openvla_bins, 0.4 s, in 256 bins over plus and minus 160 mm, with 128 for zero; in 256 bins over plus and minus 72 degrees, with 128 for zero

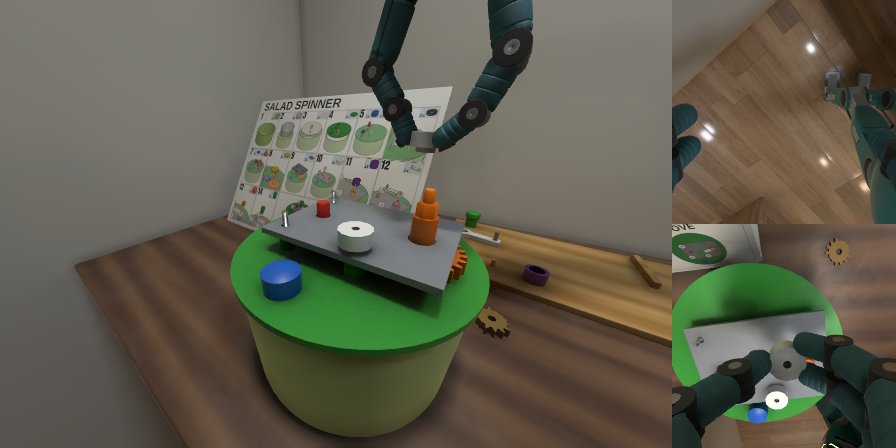R 72 -76 176, 0 92 40, 79 25 -56, 14, tips 0 -16 145, 12 14 146, -12 16 146. L -437 -49 -101, -1 91 42, 97 -9 22, 112, tips 0 65 146, 12 -64 147, -12 -64 147. Base. Head -14 24. Camera 216, 0 -91 -41

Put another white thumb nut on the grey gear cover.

56 141 125 128 92 112 0 128 128 128 128 128 128 128 128 128 128 128 128 128 128 128 227 128 128 128 128 128 128 128 128 128 128 128 128 128 128
